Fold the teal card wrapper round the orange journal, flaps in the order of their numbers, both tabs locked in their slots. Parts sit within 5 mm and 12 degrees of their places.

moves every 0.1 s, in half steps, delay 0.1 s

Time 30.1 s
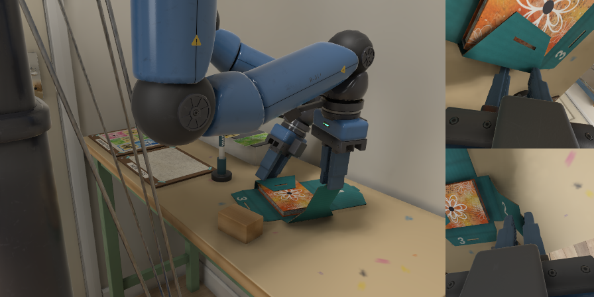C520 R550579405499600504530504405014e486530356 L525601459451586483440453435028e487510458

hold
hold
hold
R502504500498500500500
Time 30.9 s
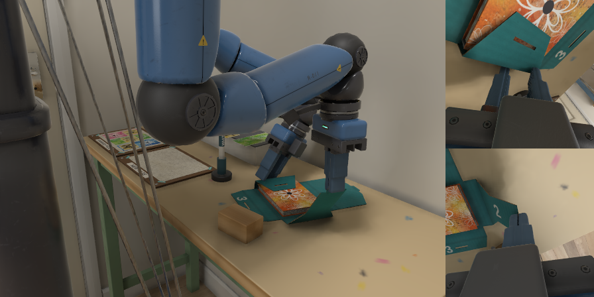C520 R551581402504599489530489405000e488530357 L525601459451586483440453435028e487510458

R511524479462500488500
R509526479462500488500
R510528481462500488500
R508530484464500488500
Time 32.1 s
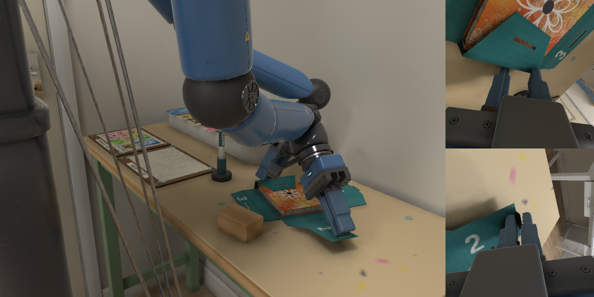C520 R554596392524566429520425437012e500530371 L525601459451586483440453435028e487510458

hold
R502500501502500501500
R503492497514500507500
R504484493529500510500
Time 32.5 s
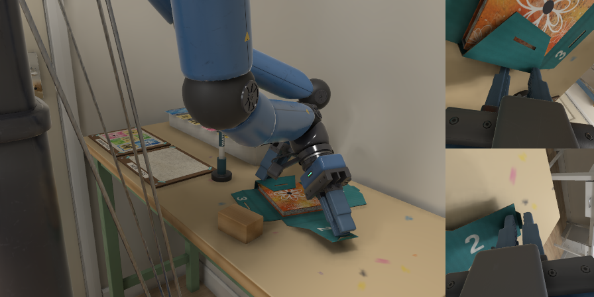C520 R554596392523568430521426435012e500530371 L525601459451586483440453435028e487510458

R505474488536500512500
R505468488536500512500
R507476486536500512500
R508490484536500512500
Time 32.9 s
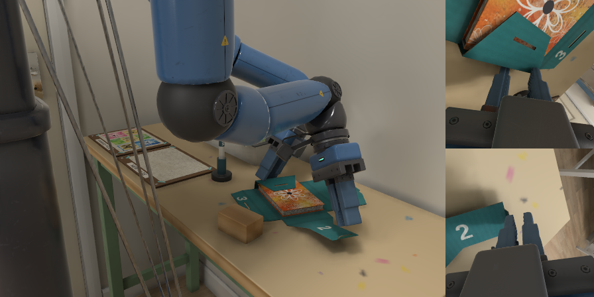C520 R555590389516586451526448418012e493530361 L525601459451586483440453435028e487510458

R510506481536500512500
R508520484536500512500
R506542490531500511500
R505558497529500510500
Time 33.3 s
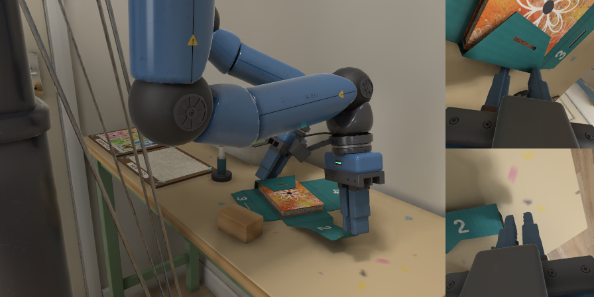C520 R556593385508597477530475408012e486530356 L525601459451586483440453435028e487510458

R501556504527500508500
R498540511522500507500
R496508517520500508500
R497476521518500506500
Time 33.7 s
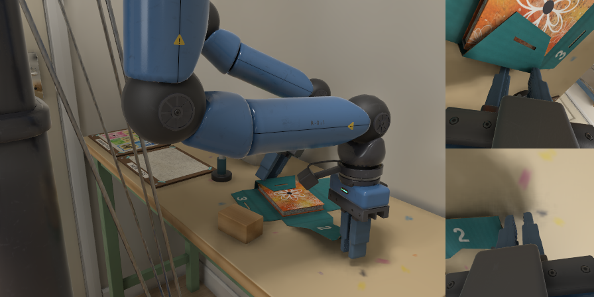C520 R556603386502600496530495405012e483530357 L525601459451586483440453435028e487510458

R495456524514500505500
R492450527509500504500
R491450533509500502500
R489452542509500504500
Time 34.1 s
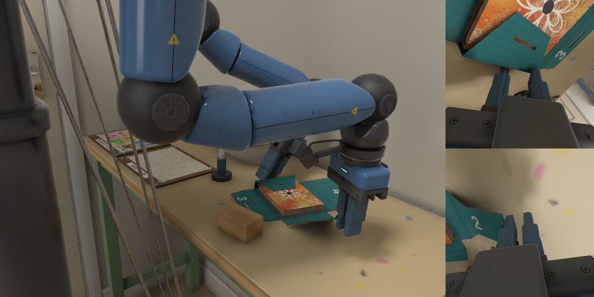C520 R554593392499600506530506405012e482530357 L525601459451586483440453435028e487510458

R484454555510500506500
R482458570511500504500
R478468581511500504500
R475480584509500504518
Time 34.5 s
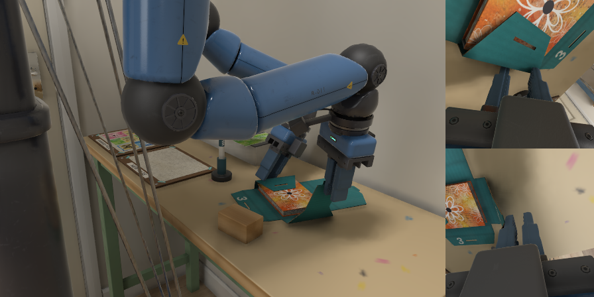C520 R550583405497599514530514406012e484530356 L525601459451586483440453435028e487510458

R478500573
R484522555502500501538
R495548522494500499500
R506566492487500497500
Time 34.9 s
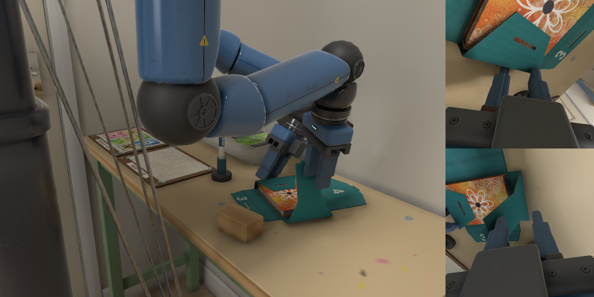C520 R546584418496599516530516406042e488530357 L525601459451586483440453435028e487510458

R511576477485500495500
R512578471484500493500
R513564468486500495500
R513542470489500496500
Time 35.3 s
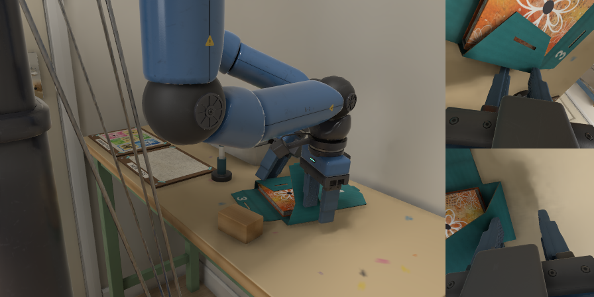C520 R547601413499600504530504405050e489530358 L525601459451586483440453435028e487510458

R510522481
hold
hold
hold
